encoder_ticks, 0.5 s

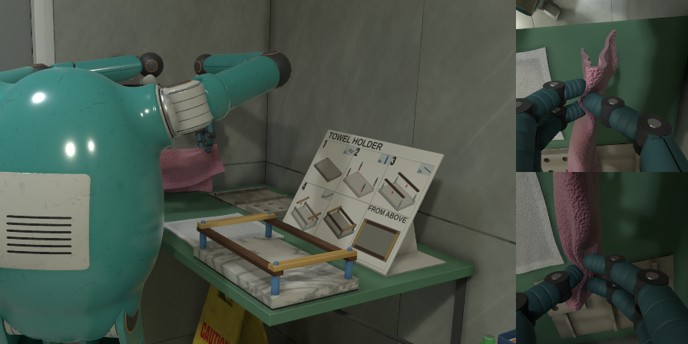R joints 100 64 -83 88 104 -87 20, 512 -240 191, 1 1 -100, 91 41 1, 0, tips 0 -25 144, 12 -8 143, -12 -7 143. L joints 101 17 -65 72 91 -99 -79, 447 -90 193, -1 0 -100, 91 42 -1, 0, tips 0 -8 141, 12 -21 146, -12 -21 146. Torso joints 484. Base. Camera -1331 -395 507, 98 0 -21, 0 -100 3
3186,2779,1106,3050,3228,1062,2278,0,0,-25,144,12,-8,143,-12,-7,143,3202,2243,1313,2866,3080,922,1144,0,0,-8,141,12,-21,146,-12,-21,146,484,0,0,2048

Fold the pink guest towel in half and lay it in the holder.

3245,2874,1135,3184,3282,1003,2425,0,0,-9,138,12,-16,138,-12,-16,138,3280,2282,1314,2931,3183,902,1130,0,0,-19,133,12,-5,141,-12,-8,142,484,0,0,2048
